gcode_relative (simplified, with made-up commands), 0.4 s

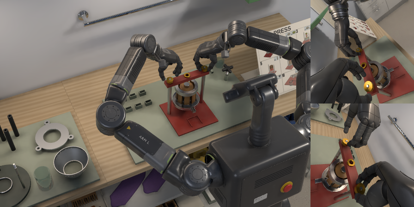R 518 -77 228, 1 0 -100, 70 72 0, 18, tips 15 29 124, 26 62 125, 6 62 125, -10 40 61, -21 39 55. L 518 82 251, 0 0 -100, -11 99 0, 41, tips 16 -19 124, 24 -75 125, 6 -75 125, -10 -41 62, -21 -39 57. Base. Camera -571 635 1434, 61 -28 -74, -42 -91 -1

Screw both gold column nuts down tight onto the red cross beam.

T1 G91 G1 X0.0 Y0.0 Z0.0 A0.0 B0.0 C0.0 S3.6
T1 M100 (thumb) -1.7 -12.4 10.3
T1 M100 (index) 0.8 6.2 4.7
T1 M100 (middle) 0.6 6.1 5.3
T1 M100 (ring) 0.2 0.3 -2.9
T1 M100 (little) -0.6 0.5 -2.4
T2 G91 G1 X0.0 Y0.0 Z1.4 A0.0 B0.0 C0.0 S40.4
T2 M100 (ring) 0.1 0.2 2.5
T2 M100 (little) -0.5 -0.1 1.3
